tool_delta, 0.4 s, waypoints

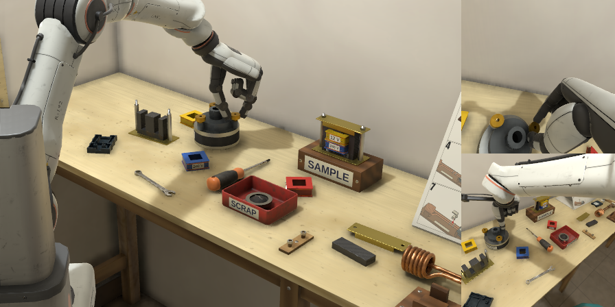R 15 713 1717, -1 100 2, 95 0 31, 8, tips 21 45 176, 22 86 178, 9 63 89, -14 60 79, -31 59 72. Base. Camera 799, 0 43 90, 100 -1 0

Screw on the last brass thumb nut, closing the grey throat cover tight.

R500500499500500485492t500500500i500499500m500500500r500500500l501500500 B500500500
